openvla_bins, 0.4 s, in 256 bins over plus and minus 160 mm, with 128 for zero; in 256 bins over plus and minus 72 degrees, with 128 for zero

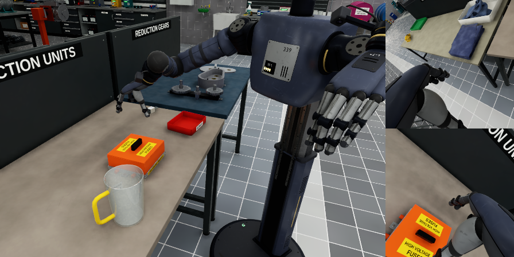R -225 -63 992, -3 88 48, -95 -18 27, 96, tips 15 -12 123, 24 105 124, 6 106 125, -10 40 66, -21 39 60. L 239 4 448, -2 88 48, 82 -26 52, 96, tips 15 12 123, 21 -106 124, 4 -106 125, -13 -107 122, -28 -104 102. Base. Camera 659, 2 -88 -48

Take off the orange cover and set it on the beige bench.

128 169 155 128 129 128 169 128 142 129 128 113 129 128 114 128 128 128 128 128 128 128 128 128 128 128 128 128 255 128 128 128 128 128 128 128 128 128 128 128 128 128 128 128 128 128 128
